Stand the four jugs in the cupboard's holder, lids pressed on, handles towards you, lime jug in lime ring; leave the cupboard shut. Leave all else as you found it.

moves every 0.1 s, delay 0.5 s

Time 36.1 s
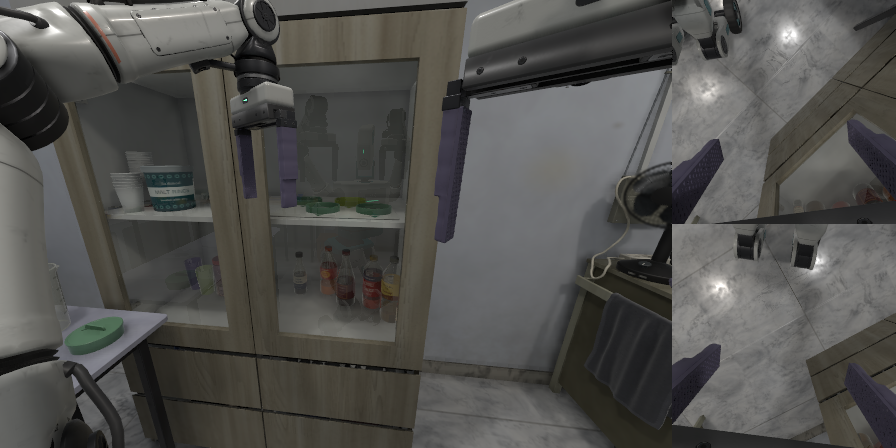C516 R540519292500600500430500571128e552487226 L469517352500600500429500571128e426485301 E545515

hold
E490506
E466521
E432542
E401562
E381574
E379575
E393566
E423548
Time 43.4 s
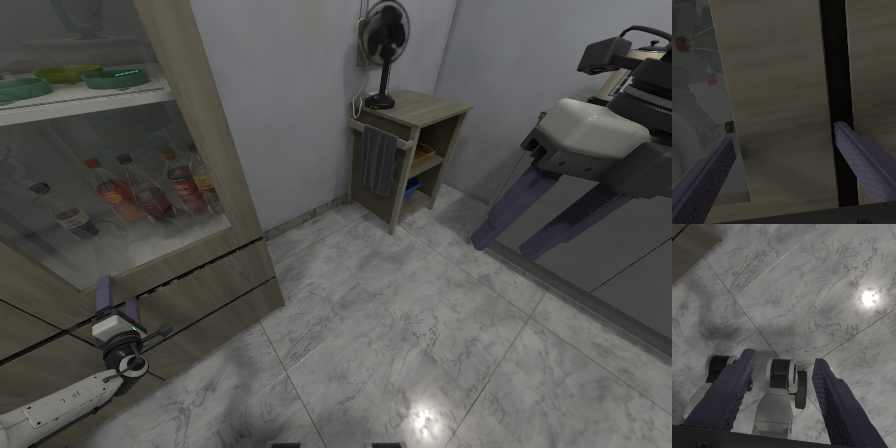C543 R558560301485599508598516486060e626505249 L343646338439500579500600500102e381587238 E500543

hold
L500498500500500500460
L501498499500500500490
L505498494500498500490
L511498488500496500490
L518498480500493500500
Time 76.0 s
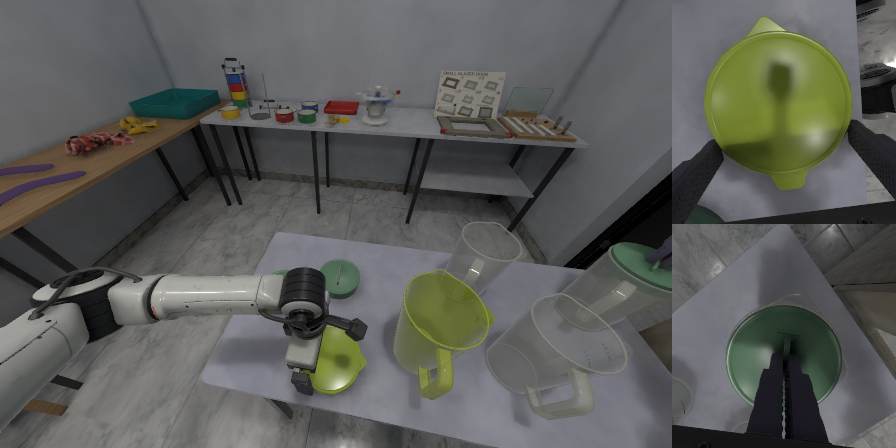C543 R664593320500600500556500417004e632529251 L489642293500600500483500402128e414575288 E500543

L500500500500500500490
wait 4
R500507500
R500513500
R501517499 L500500500
R501522499
R501524499
R502527499
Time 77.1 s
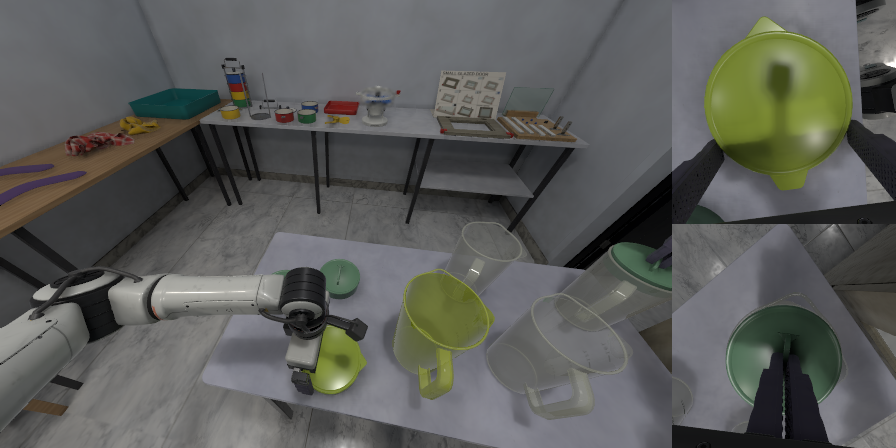C543 R664594320500600500556500417004e633529252 L489642293500600500483500402126e414575288 E500543

R502527499
hold
hold
R501517499499500502526
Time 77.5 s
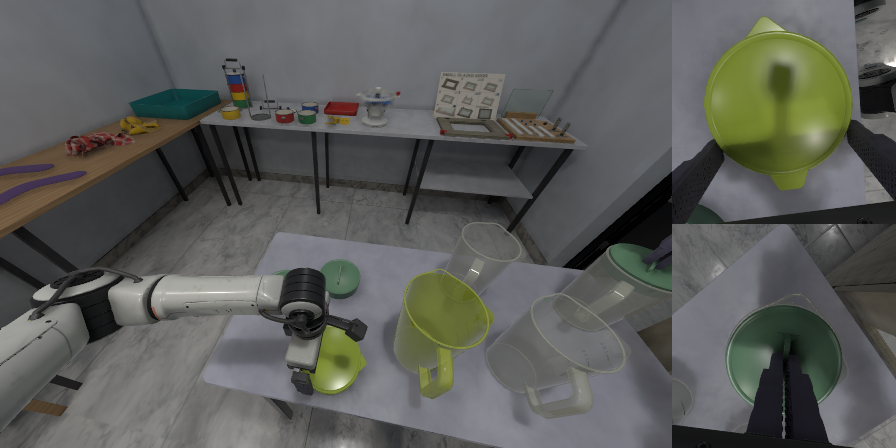C543 R665594321501600501556500417004e633530252 L489642293500600501483501402126e415575289 E500543

R501509499
R500502499e500495499
R500495499499500501500e499494501
R500484500
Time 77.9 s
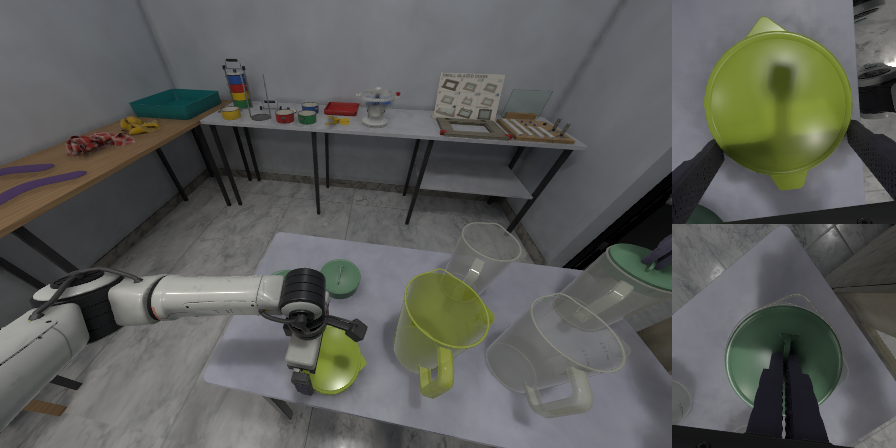C543 R665594321502600501556500417004e634530253 L489642293500600501483501402126e415575289 E500543

R497475500 L500498500
R484475501 L499487499500501500500
R469480501 L499474498500502500500
R455488501500502500500 L497465497499507500500
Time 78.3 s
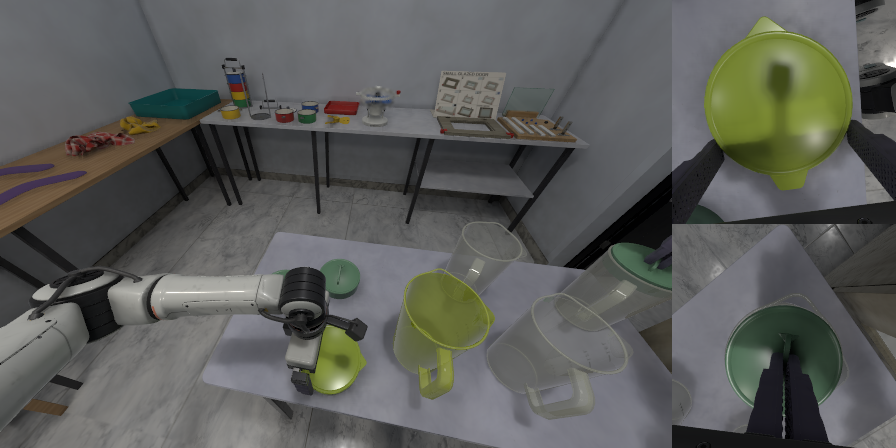C543 R664594320501600500556500417021e632528251 L489642293500600500483500402126e414575288 E500543

R445495502500505501500 L495460495499513500500
R441500503500506501500 L494459494500519500500
R440503503499507501500e499497500 L494461493500523500500e496472509
R440505502499508501500e498494505 L494464493500524501500e496465511
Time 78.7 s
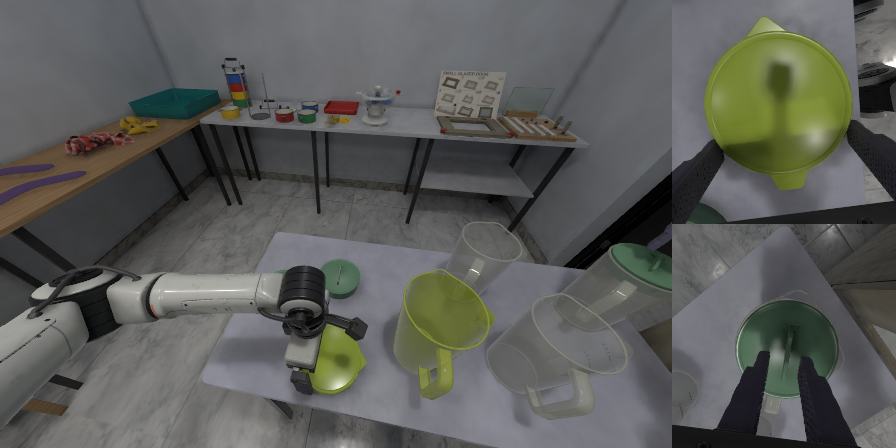C543 R659584320501600500556500417030e633526249 L488638292500600500482500402126e413572289 E500543

R440506503500507501500 L493466493500524501500e495467508
R440508504500505501500 L491467495500523500500e492468503
R440509505 L488466498499520500500e487468500
R441510506 L483466504499512500500e485473496
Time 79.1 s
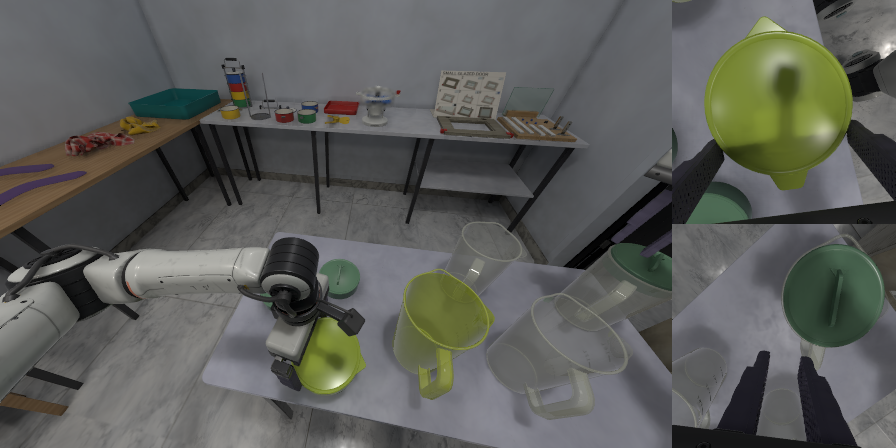C543 R635582321501600500550500414030e634526247 L486620290500600500460501409126e412562293 E500543

R442511507500498501500 L479467510500501500500e480472492
R442511508500495501500 L476470516500490500500e474469487
R442512509500493501500 L474474520500482500500
R442514510500491501500 L475480522500477500500
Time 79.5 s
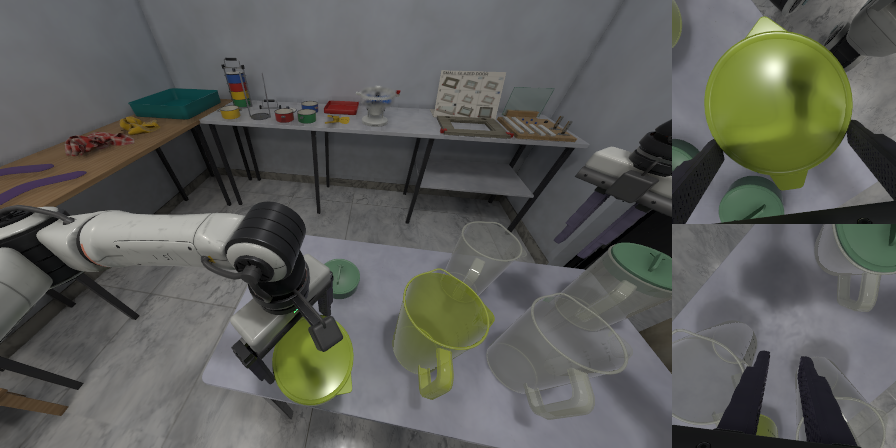C543 R606586323501600500542499409030e631523253 L482603288500600501427501431126e408547295 E500543

R444516511500488501500 L478485521500475500500
R445516512500486501500 L480487520500475500500
R445516512500484500500 L481489520500475500500
R444517513501482500500e461502533 L482490519500475500500
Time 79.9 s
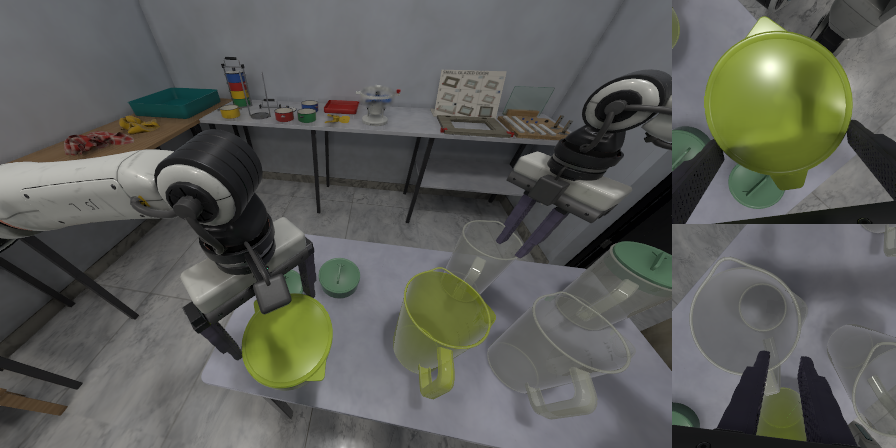C543 R583589326501600500546499411030e623519266 L473590293501600501432501426126e397535290 E500543

R445518514501481501500e459504530 L482491518500475500500
R446519514500481501500 L483492518500475500500
R447520514500480501500 L483493518500475500500
R447522514501479501500 L483493518500476500500e495491494
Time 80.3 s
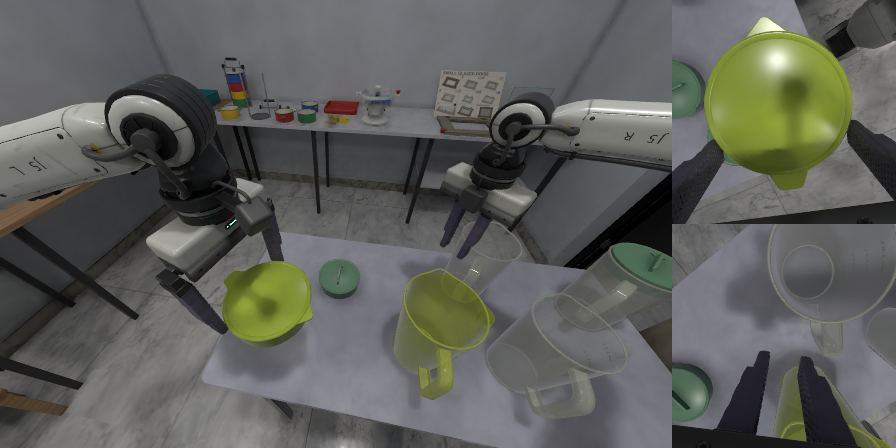C543 R558597331501600499562499422030e609519282 L463583302501600500464501407126e391533285 E500543

R448524514501480501500 L483493519500476500500e493487492
R450528514501481500500 L483493519501475500500e495488493
R455531513501482500500 L483494519501476500500
R467532510501485501500 L485495517500480500500
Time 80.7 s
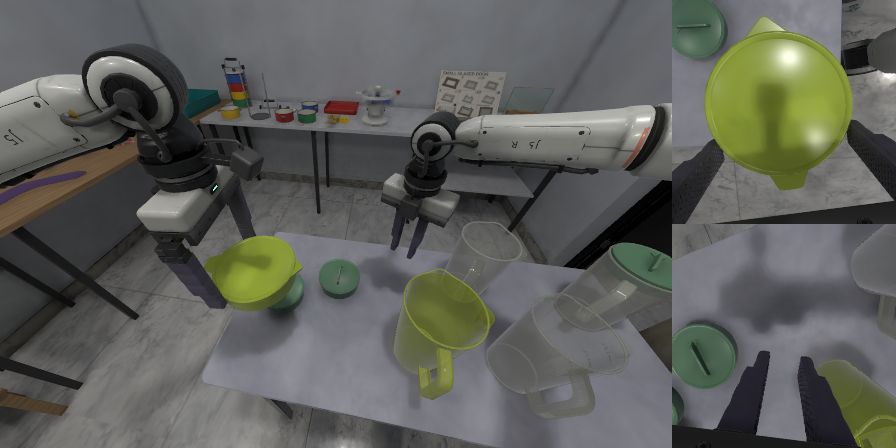C543 R534605337501600499582499443030e589523294 L456579310501600500503500400126e388531282 E500543

R480529507501490501500 L488496513500485500500
R492518504501495500500 L494498507501492501500
hold
L501500500500500500500
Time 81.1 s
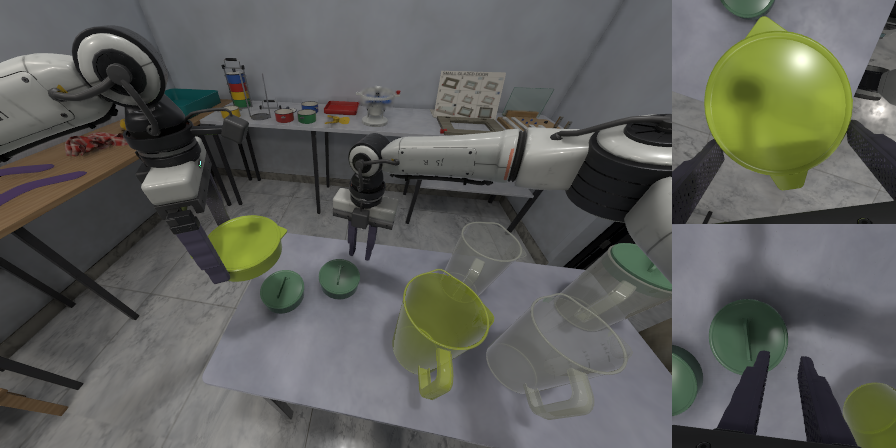C543 R511616343501600499596499471030e567533301 L448576319501600500540500408126e386527279 E500543

hold
hold
hold
hold
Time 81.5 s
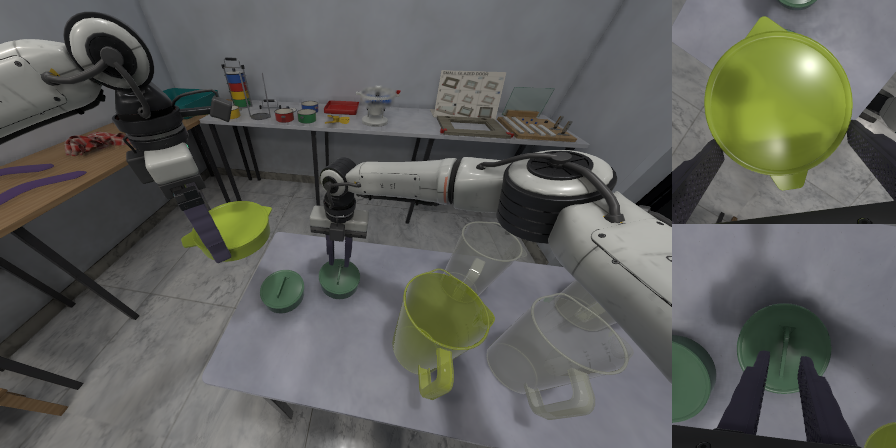C543 R503626345501600499599499484030e560539301 L444575323500600501557500418126e385527279 E500543

R500509498
R500519497500499501500
R500523497
R501521498
R500517499
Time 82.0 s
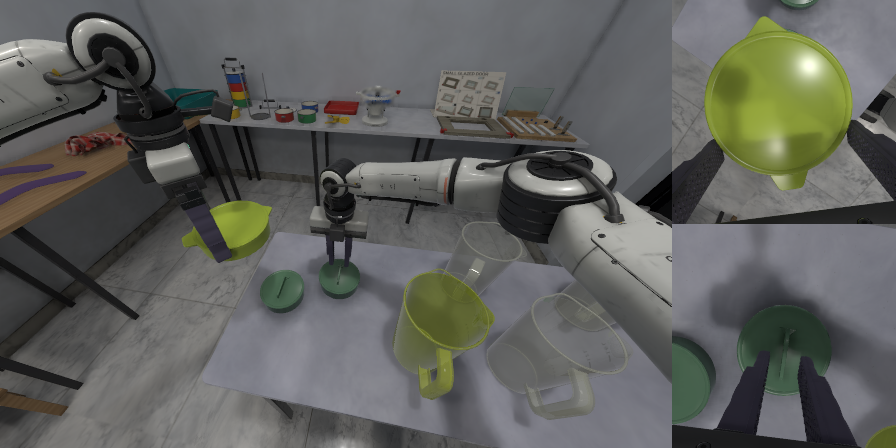C543 R503626345501600500599499483030e560538302 L444575323501600501557500418126e386527279 E500543

R500512500
R500506500
hold
hold
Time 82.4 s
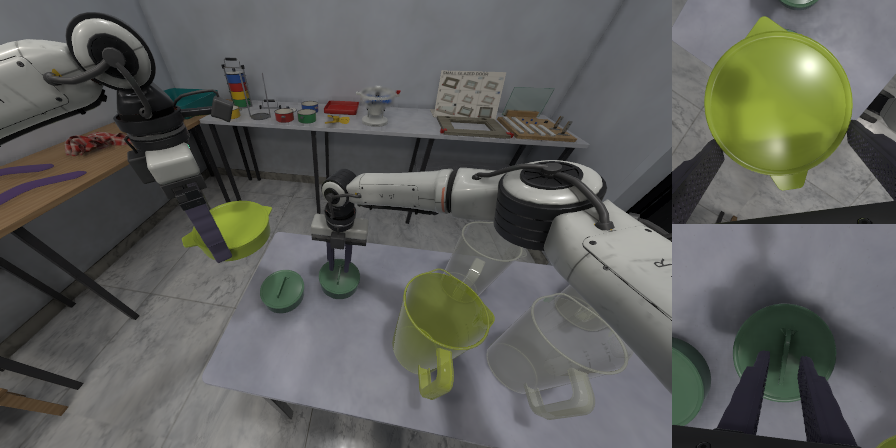C543 R503634344500600500599500484030e560543301 L444575323501600501557500418126e385527279 E500543

R500500500500500500470
hold
hold
hold
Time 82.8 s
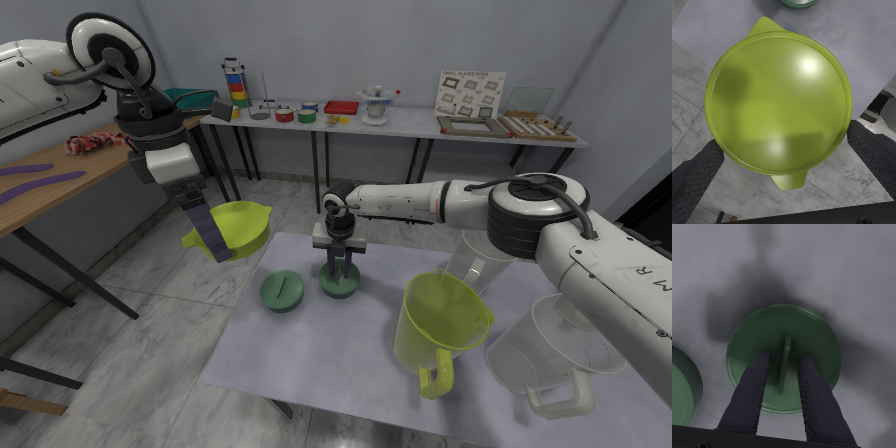C543 R503638344500600500599500484030e560545301 L444575323501600501557500418126e386527279 E500543

hold
hold
hold
hold
R503481501 L502500502500492500500
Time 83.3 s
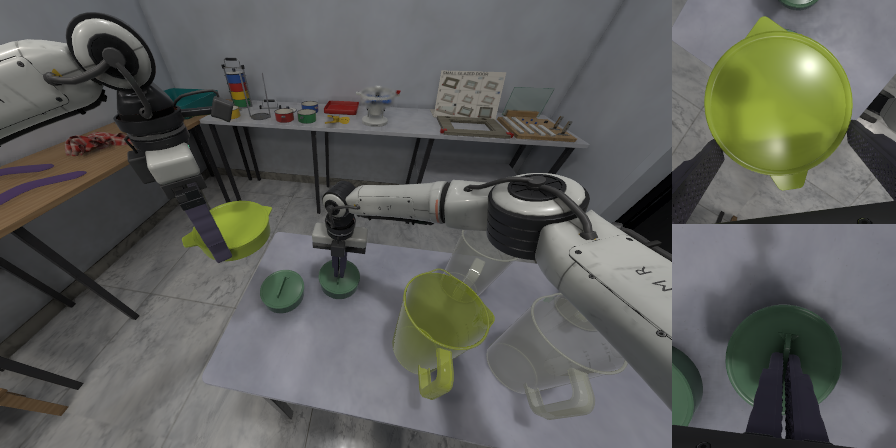C543 R503638344500600500599500484004e560545301 L444575323501600501557500418126e386527279 E500543

R507461502500499500500 L505501505500484500500
R516449504500498500500 L510502512500480500500
R526447506499497500500 L515504519500477500500
R532447509499497500500 L521506525500476500500
R534448510499498499500 L525506527500475500500
R533447510499497499500 L529502524501475500500
R532446511500497500500 L531499519501476500500
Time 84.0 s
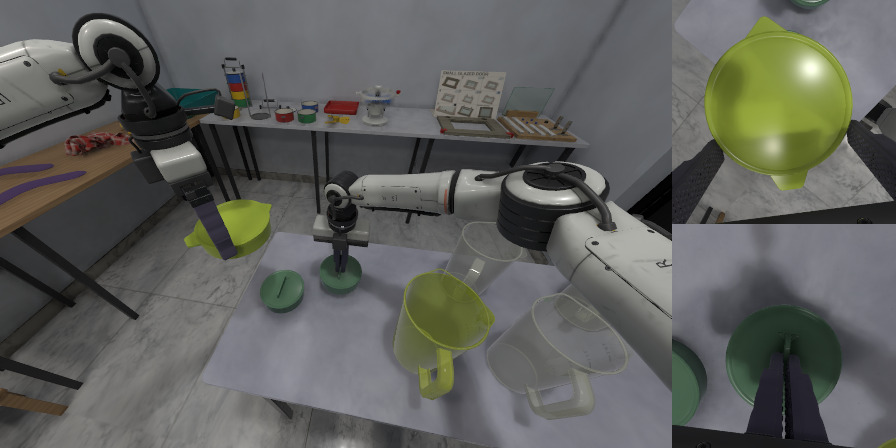C543 R505627345500600500599500485004e565537301 L446575325501600500569500428126e388526282 E500543

R531446511500497500500 L534496513501476500500
R529447511500497499500 L535493507501476500500
R524455509500498499500e502479494 L531492503501480499500
R518466507500498500500e500483495 L524493500500484499500
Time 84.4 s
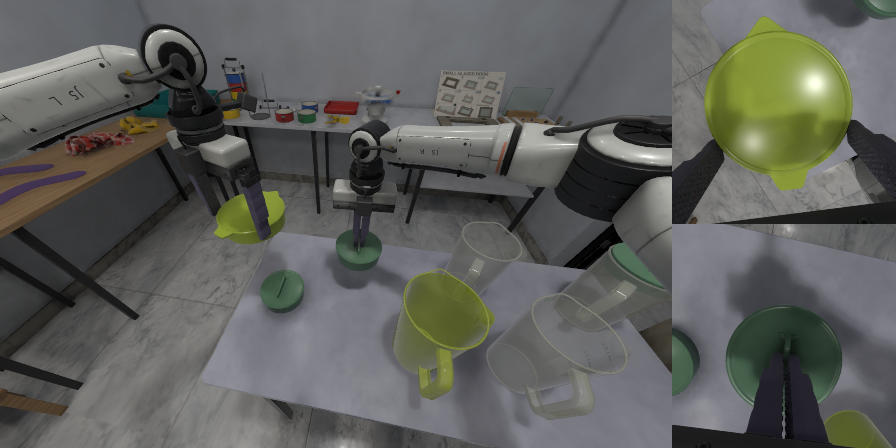C543 R519603348500600500599500489004e576525299 L455578336500600499591499459126e400526290 E500543

R510481504e499492498 L514496499500491499500e510492503
Le502496500
hold
hold
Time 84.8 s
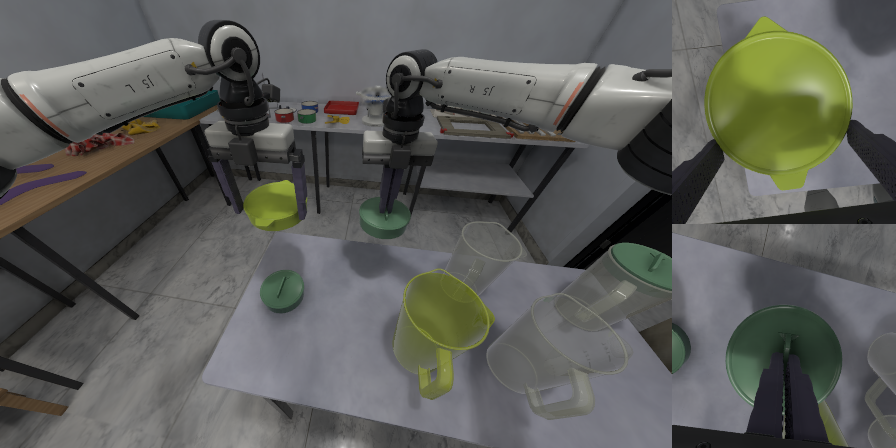C543 R532580353500600500600500494004e581515295 L470576341500600500600500494126e413523296 E500543

hold
hold
B496500496
R500500500 B485500485
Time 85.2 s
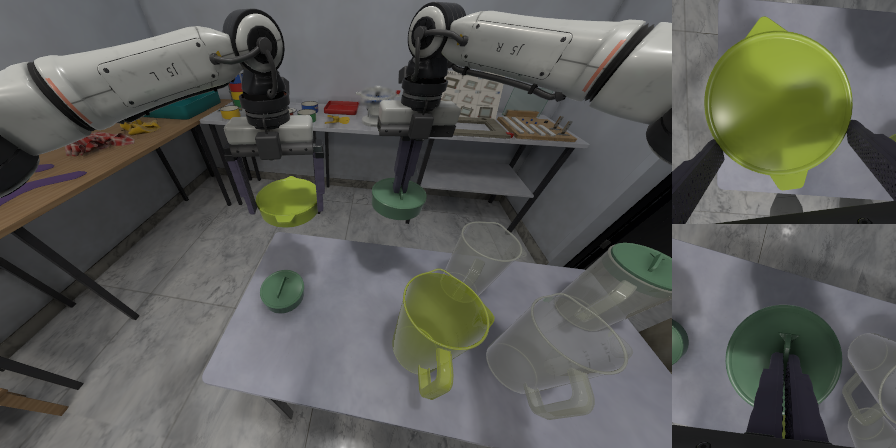C543 R536573355500600500600500495004e581513295 L475575340501600500600499505126e415521297 E500543

B469501470
R502498497 L502497497501500501500 B456502457
L502497497 B449502450
R501499499 B448502449
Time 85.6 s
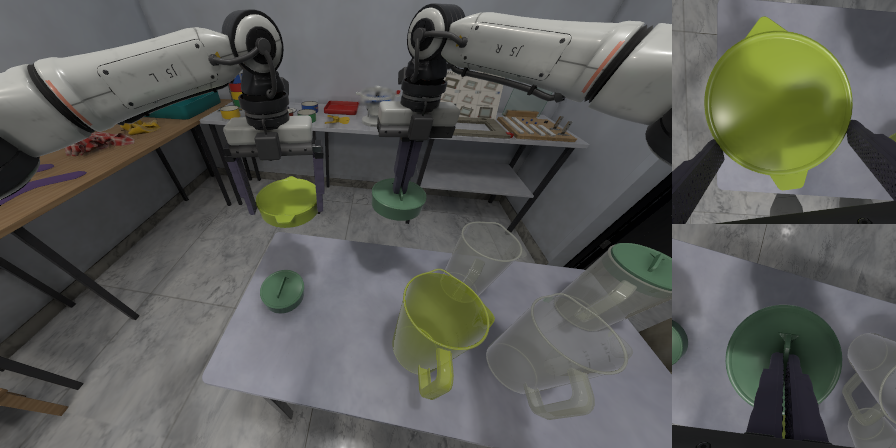C544 R536573355500600500600500495004e581513294 L475575340501600500600499505126e415521296 E500543

B454502455
B465501466
R498500501499500499500 B480501480
B494501490
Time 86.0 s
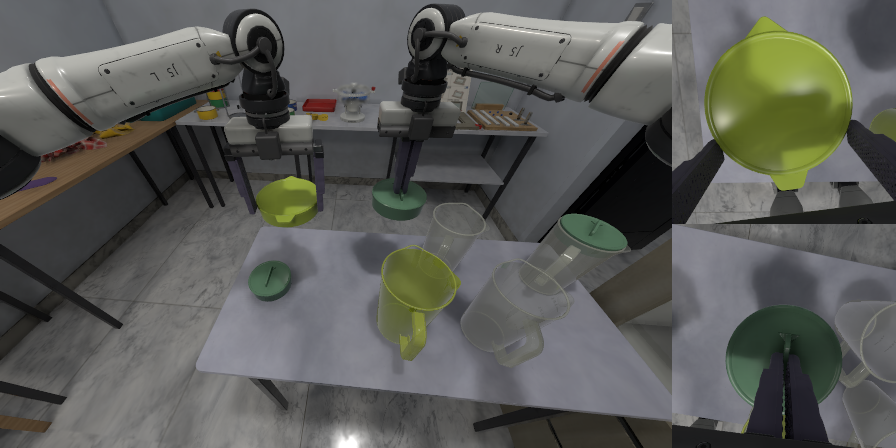C543 R536573355500600500600500495004e581514295 L475574341500600501600500505126e415521297 E500543

R498502503 L498502502499500499500 B501500484
R500501502 B501500468
R503500499 L503499500 B498500451
L503498499 B497500442
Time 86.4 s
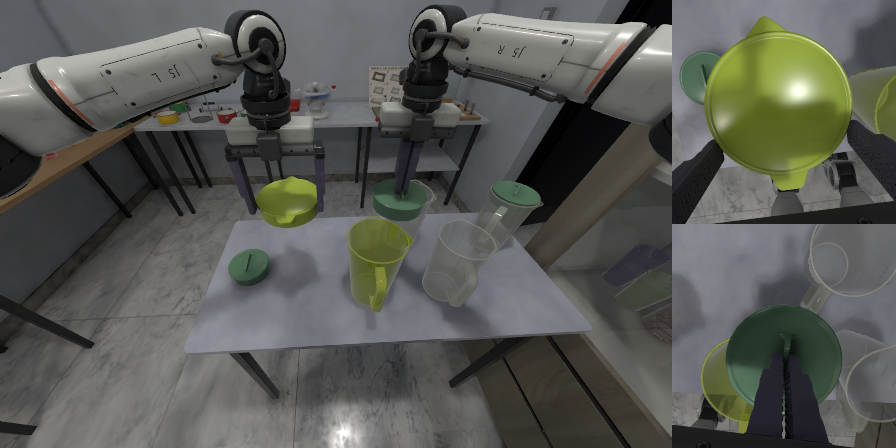C543 R536573355500600500600500495004e581514296 L475574341500600501600500505126e415521298 E500543

B497500440
R500500500 B497500446
B497500459
R499499499 B498500477
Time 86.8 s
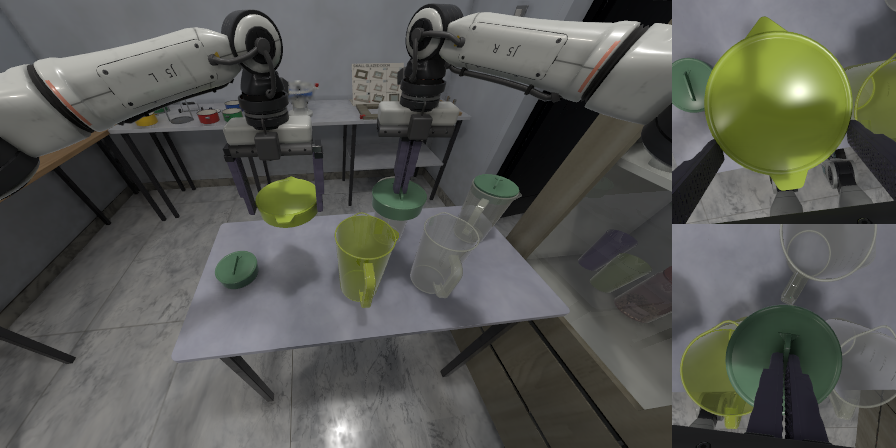C544 R537573355501600499600499495004e581513295 L476575340501600500600499505126e416522296 E500543

R498499500
R497500501 L497501500
hold
L500500500
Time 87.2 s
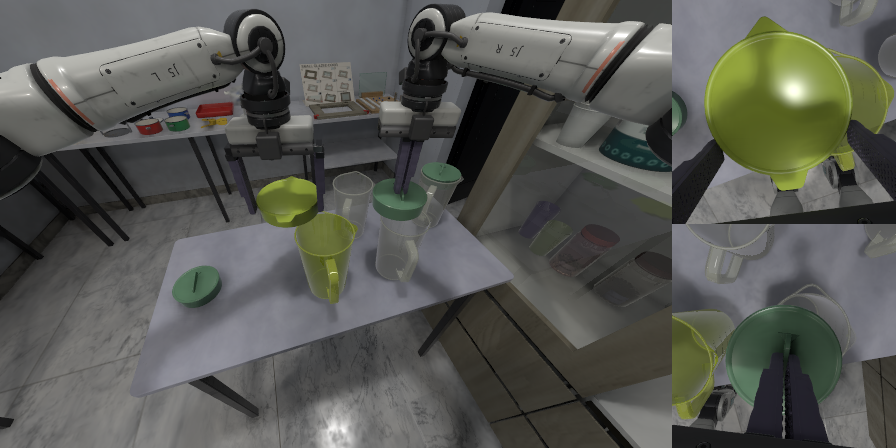C543 R537573354500600499600500495004e581514295 L475574340501600500600499505126e415521297 E500543

L501499500
hold
hold
R498508502500496500500 L505508501500495500500
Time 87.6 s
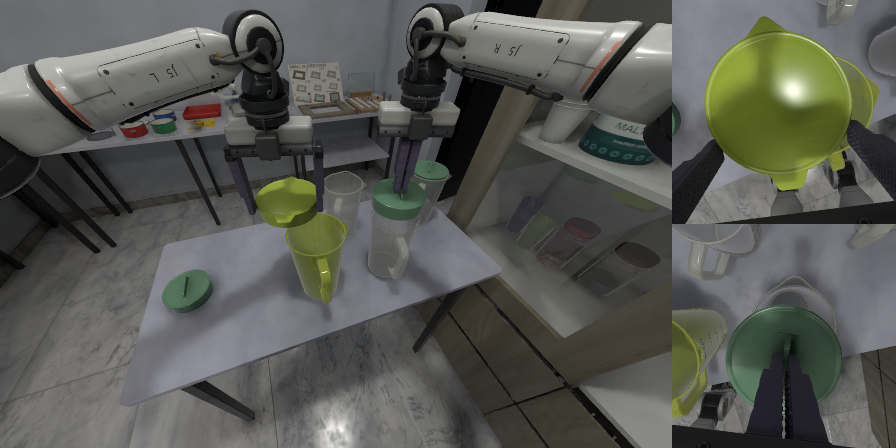C543 R536573355501600499600499495004e580514295 L475575340501600500600499505126e415522296 E500543

R497517504500493500500 L510516501500491500500
R498522503500495500500 L509520501500493500500
R499520501501498501500 L504519501
R500511500 L501512500
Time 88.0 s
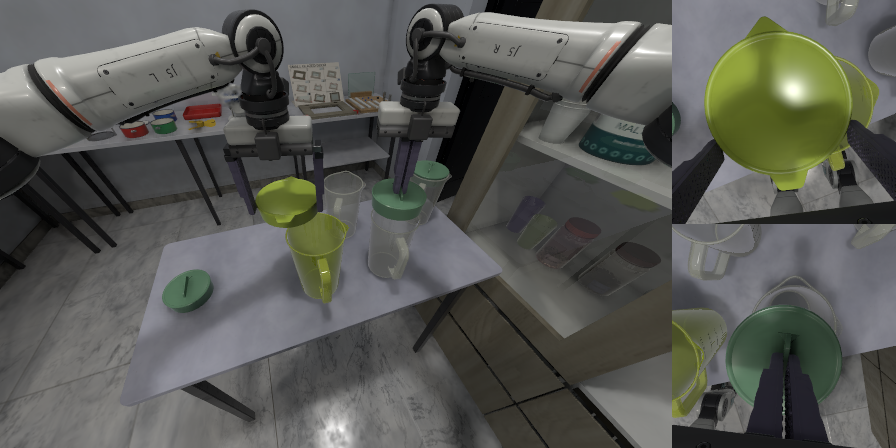C543 R536573355501600499600499495004e580514295 L475575340501600500600499505126e415522297 E500543

hold
hold
L509501495500499500500
R501500501 L518502490
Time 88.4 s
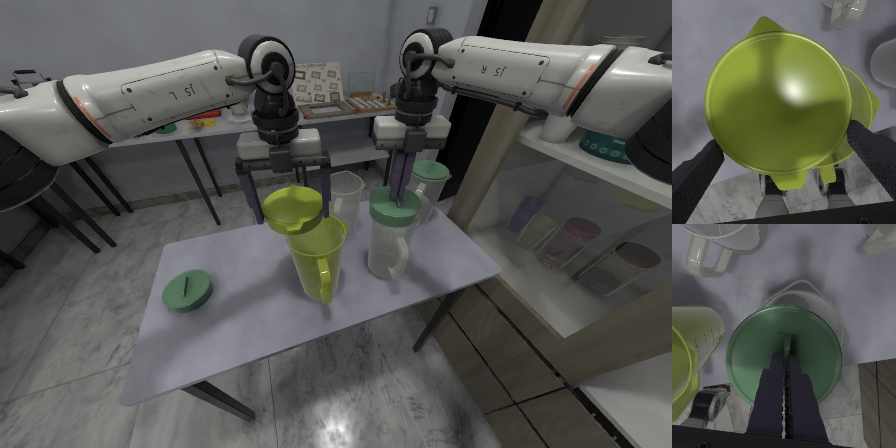C543 R535581356500600500600500502004e581517296 L478582341501600500599499514126e417525298 E500543

R506503505 L522503488500500501500
R510506510 L521504489
R509508510 L516506491
R505508506500500499500 L511508494
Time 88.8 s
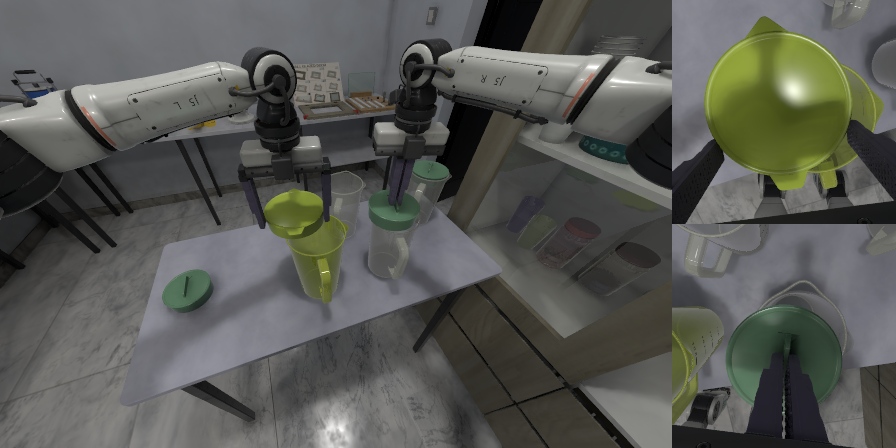C543 R535582356500600500600500502004e581518296 L480584340501600500599499515126e418526298 E500543

R502508502 L505508497
R501508501 L502508499
R501509500 L500509500
R500511500 L500510500
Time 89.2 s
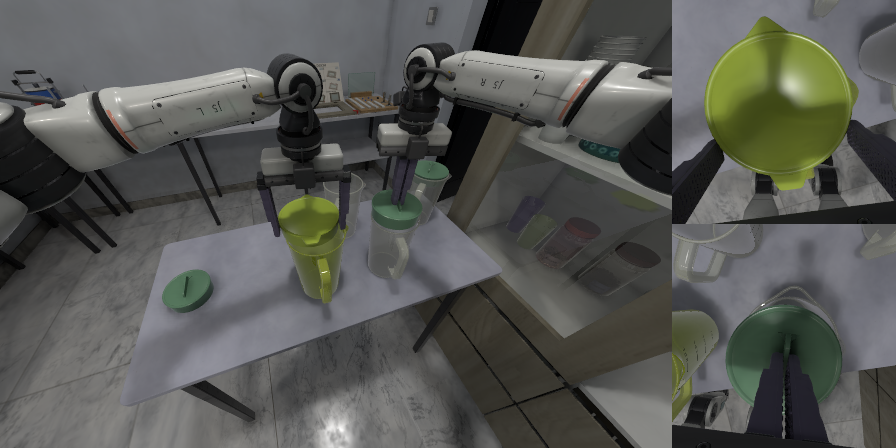C543 R538584359500600500600500502004e580520297 L488586335500600500599500515126e423526299 E500543

R500513500 L500511500
R500514500 L500511500
R500509500 L500507500
hold
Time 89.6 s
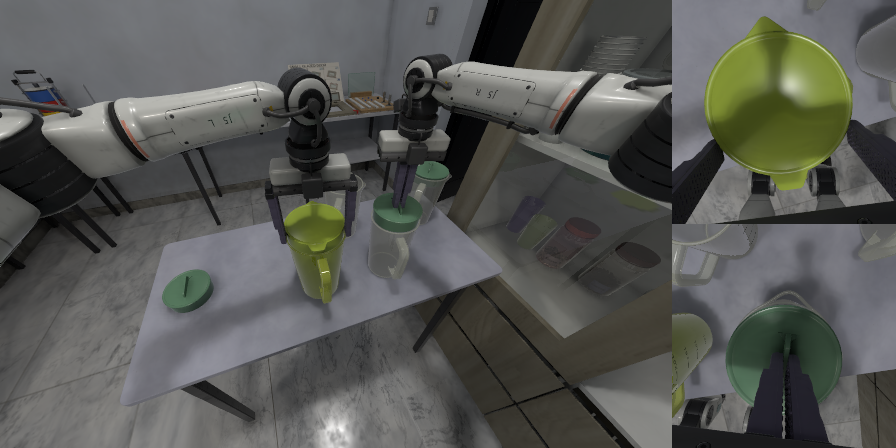C543 R539588360501600500600499502004e580521297 L490589334500600500599500515126e423528300 E500543

L500500500
hold
L500500500500500500510
hold
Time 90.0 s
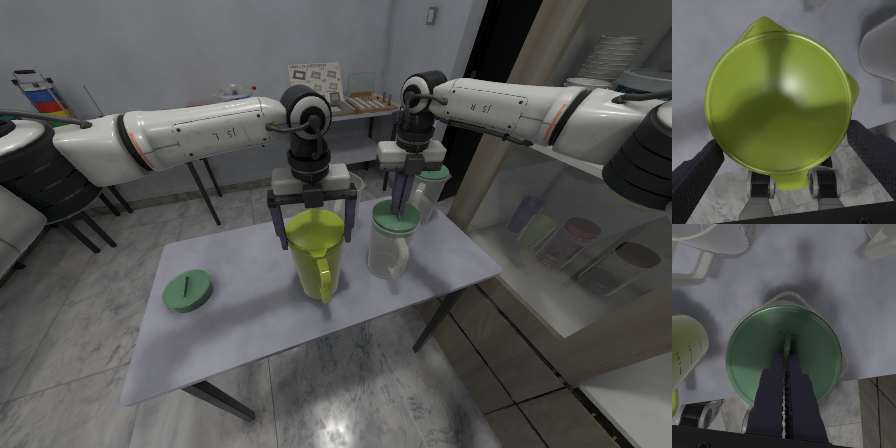C543 R539594360501600500600499502004e581524297 L490594334500600500599500515126e423530300 E500543

hold
L500497497
L501494495
L501487496
L500483500500500500460
L498485506500500500460
L498490512500500500460
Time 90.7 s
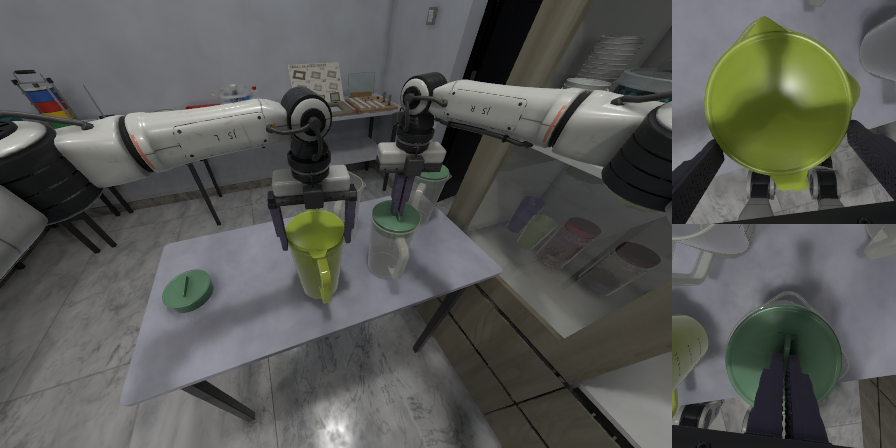C543 R539594360501600500600499502004e581524297 L490594334500600500599500515128e423530300 E500543

L498494516500500500460
L498499517500500499460
L497504516500500499460
L497509514500500500460
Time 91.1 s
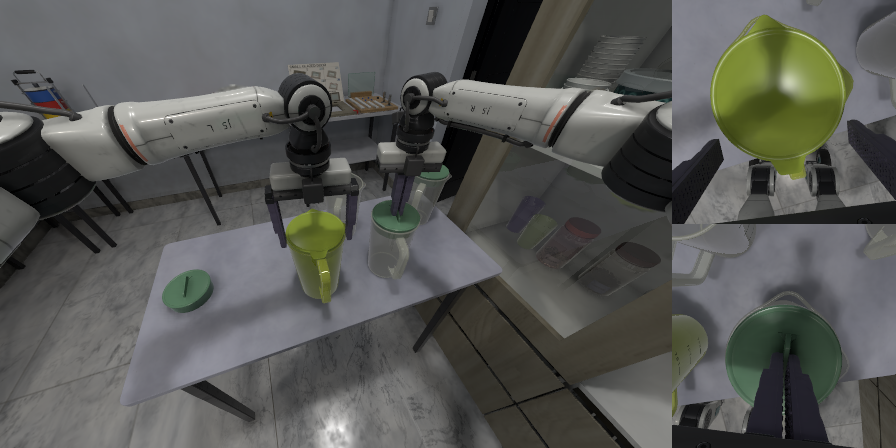C543 R539593360501600500600499502004e581524297 L490588334500600500599500515126e423527300 E500543

L499511508501500500464
R500501500 L500512503
R500507500 L500514500
R500513500 L500515500
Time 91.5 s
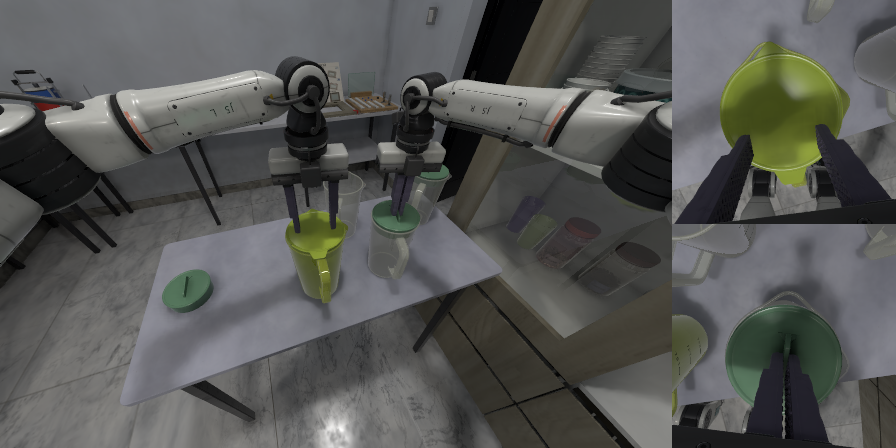C543 R539593360501600500600499502004e581524297 L489586340501600500599499515044e425527300 E500543

R500519500 L501516500
R500524500 L500521500
R500527500 L500524501
R501529500 L501526501
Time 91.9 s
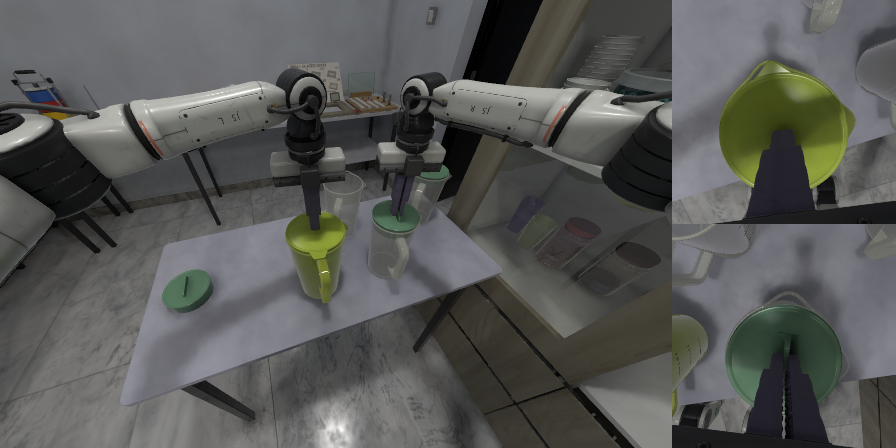C543 R539594360500600500600500502004e581524298 L489591343501600501599499515000e426529301 E500543

R501530500 L501527500
hold
hold
R501520500496499500526
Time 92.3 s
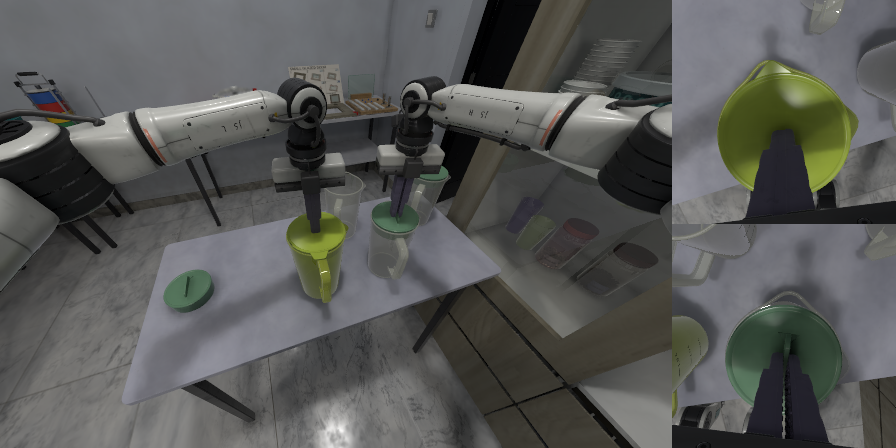C543 R539595361500600501600500502004e581525299 L489592345502600502599498515000e426530302 E500543

R501510500
R500503500
R500495501 L500523500
R500484502 L500506500
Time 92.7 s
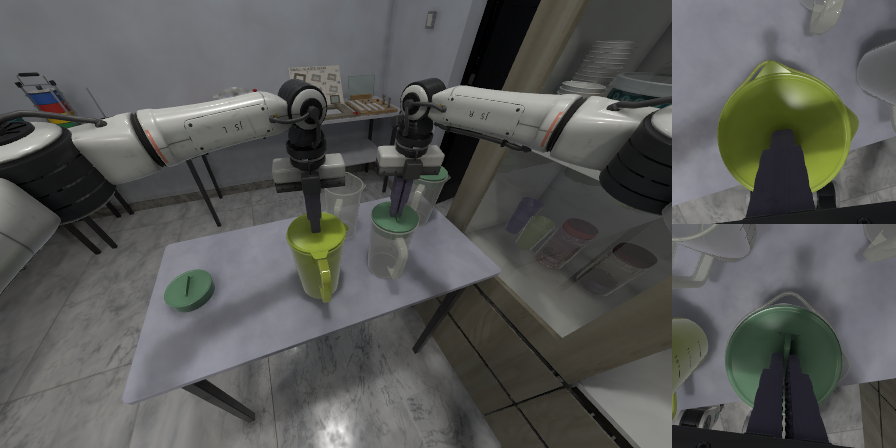C543 R539595362500600503600500502004e582525300 L489592345502600503599498515000e426530303 E500543

R499476502501501500534 L498487500499499500530
R495474497505501500500 L487476499500492500500
R490475488509502500500 L472475497500483499500
R482484479513505500500 L457490495500475499500
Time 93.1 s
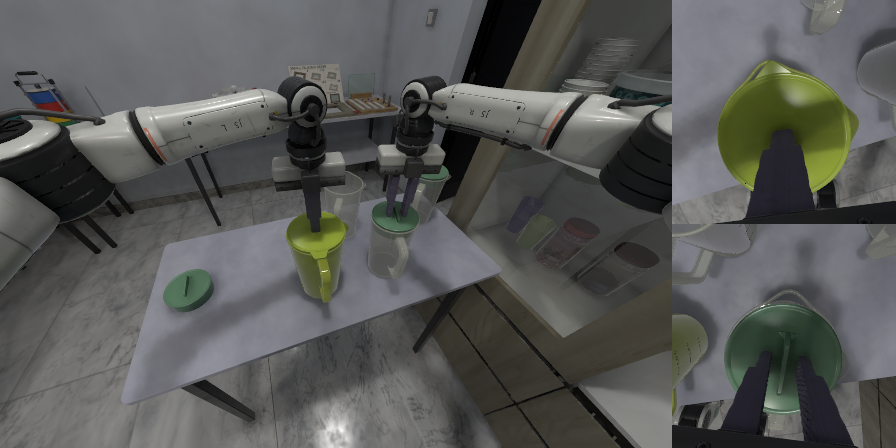C543 R539594360500600500600500503030e581524299 L489592344501600502599498515000e426530302 E500543

R476495473515508500500 L446503496499470500500
R474502468514508500500e513484489 L443512496499471500500
R473505466513506500500e504484492 L444515495499475500500
R474508465512503501500 L444518494500482500500
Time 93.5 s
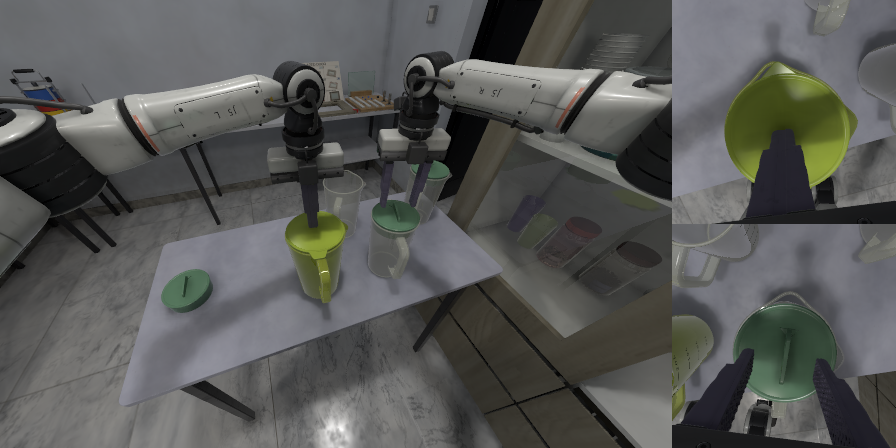C543 R538584358500600505600500502064e585518295 L485585343501600501597499524000e421526299 E500543

R475511465511500501500 L445520495500489500500
R477512465511497500500 L446522495499497501500
R477513464511495500500 L447523494499504501500e471508475
R477514464510493500500 L447524494500510500500e473507474
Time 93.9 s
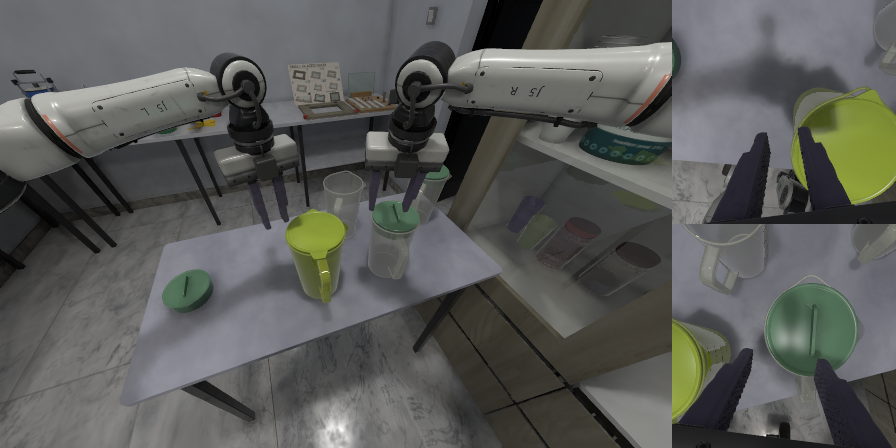C543 R527581346502596527600500491064e591510290 L461587341502600501579498562030e401528291 E500543

R477514464509492500500 L448526494500515500500
R478516465509490500500 L449528494500518501500
R478518466510489500500 L451530494501519501500
R477521469510489500500 L455535494501518500500
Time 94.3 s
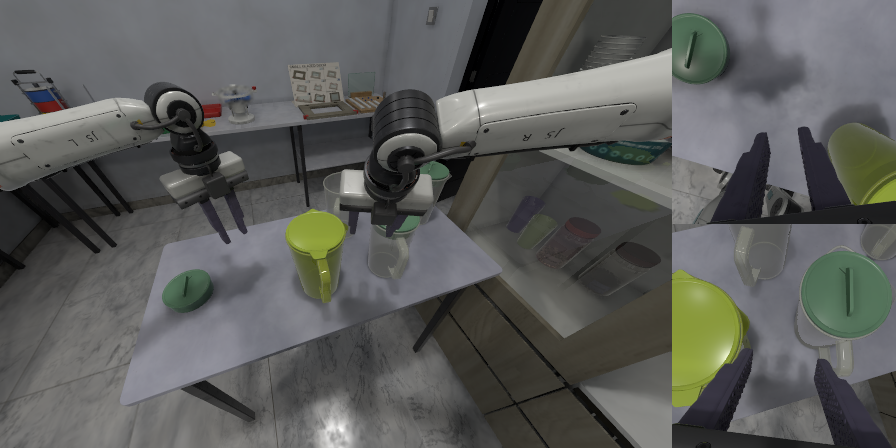C543 R517586331501589545600502493064e587507290 L437596339501600500570499571030e386533280 E500543

R476524475510490500500e453512511 L459539495500516500500
R481525489509492501500 L471537497500511501500
R487522501507494501500 L484532499501506501500
R494513504 L494518500
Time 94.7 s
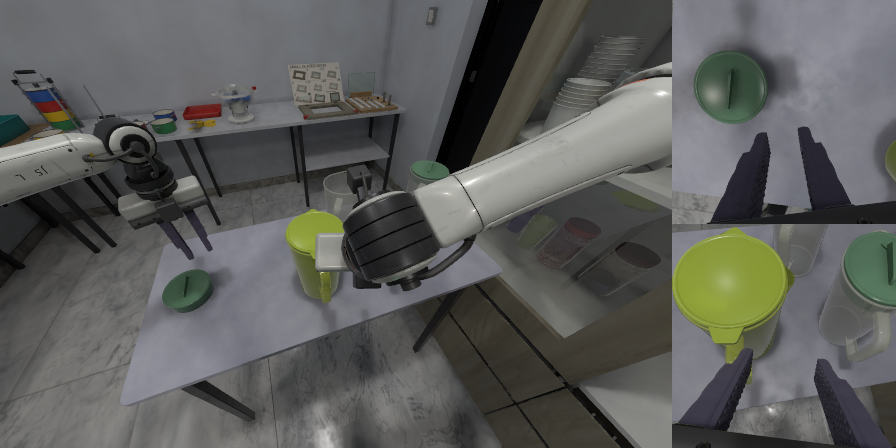C543 R506592315494581558600502507064e575508294 L414607336501600500585499553030e376538269 E500543

L499506500500501500500
hold
hold
R500500500
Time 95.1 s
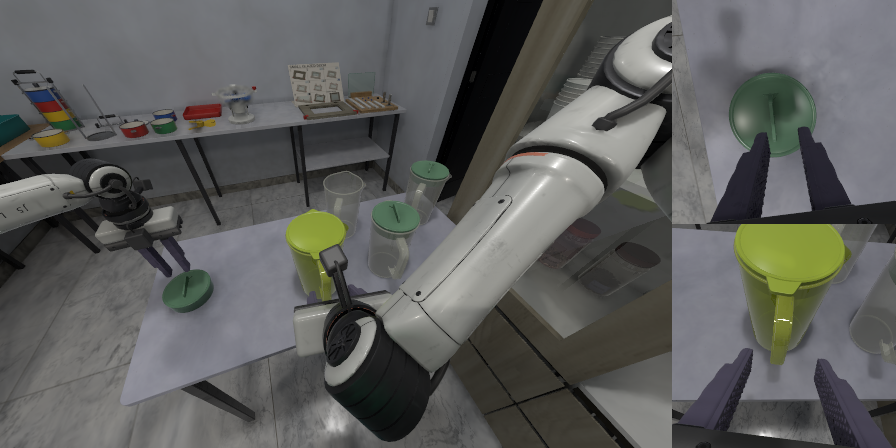C543 R498602307485572568598500521064e559515298 L399624334501600500594499535030e374543265 E500543

hold
R499507506 L499504500
R498518516 L498513501500501501500
R497526523e498515503 L497520501500502501500
